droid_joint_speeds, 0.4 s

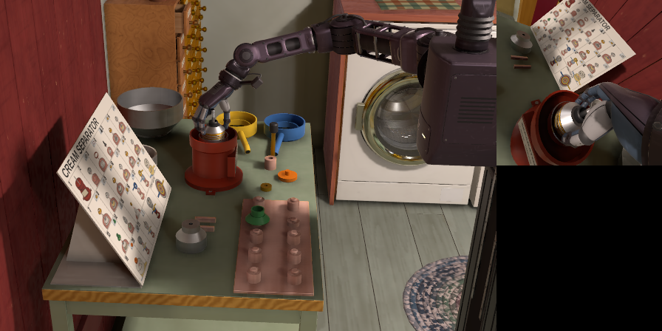R joints 81 60 -95 69 110 -43 -31, 580 -343 139, 0 2 -100, 86 50 1, 53, tips 12 6 105, 20 71 106, 5 71 105, -8 36 47, -18 35 43. Torso joints 643. Base. Camera 418 1341 892, 4 -89 -45, -100 -5 2

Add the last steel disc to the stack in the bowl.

[0.46, 0.06, -0.22, 0.11, 0.04, -0.22, 0.15, 0.17, 0.000, -0.024, 0.000, 0.000, 0.021, 0.000, 0.000, 0.025, 0.000, 0.000, 0.000, 0.008, -0.001, -0.003, 0.008, -0.012, 0.000, 0.000, 0.000]
